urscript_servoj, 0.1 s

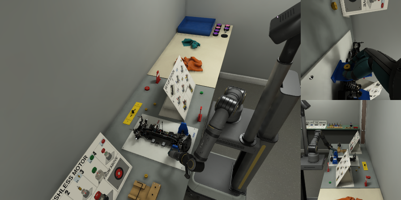R joints -82 55 -7 87 -51 74 99, 302 343 49, 16 -58 -80, 98 0 20, 14, tips 13 20 104, 13 58 105, 5 36 63. Torso joints 583. Base. Camera 133 944 1066, 32 -66 -68, -92 -39 -6
servoj([-1.4252, 0.9627, -0.1233, 1.5109, -0.8902, 1.2882, 1.7259])
rq_move(210)
set_thumb([0.013, 0.020, 0.104])
set_index([0.013, 0.058, 0.105])
set_middle([0.005, 0.036, 0.063])
set_torso([0.583])
set_base([0.000, 0.000, 0.0000])

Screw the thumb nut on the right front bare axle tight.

servoj([-1.0817, 0.9201, 0.0750, 1.3673, -0.6052, 1.2520, 1.1410])
rq_move(203)
set_index([0.013, 0.060, 0.105])
set_middle([0.005, 0.037, 0.063])
set_base([0.000, 0.000, 0.0001])
